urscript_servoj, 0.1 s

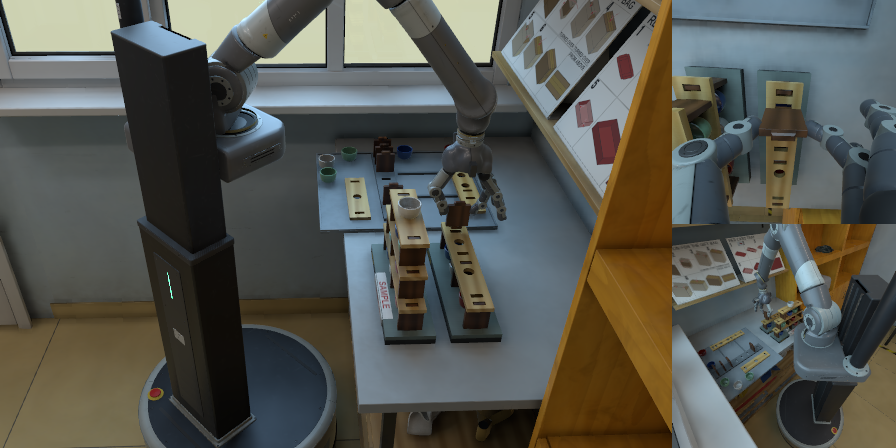R joints 55 38 2 103 -13 45 -22, 384 -440 167, 0 0 -100, 73 -68 0, 48, tips 0 -38 175, 30 95 176, 0 34 178, -30 94 177. Torso joints 861. Base. Camera -738 -1117 1015, 59 57 -58, 70 -71 1
servoj([0.9629, 0.6656, 0.0303, 1.8021, -0.2269, 0.7828, -0.3771])
rq_move(175)
set_thumb([0.000, -0.038, 0.175])
set_index([0.030, 0.095, 0.176])
set_middle([0.000, 0.034, 0.178])
set_ring([-0.030, 0.094, 0.177])
set_torso([0.861])
set_base([0.000, 0.000, 0.0000])

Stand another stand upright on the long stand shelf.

servoj([0.9391, 0.6648, 0.0143, 1.8112, -0.2367, 0.7648, -0.3491])
rq_move(200)
set_thumb([0.000, -0.021, 0.172])
set_middle([0.000, 0.011, 0.171])
set_base([0.000, 0.000, -0.0001])
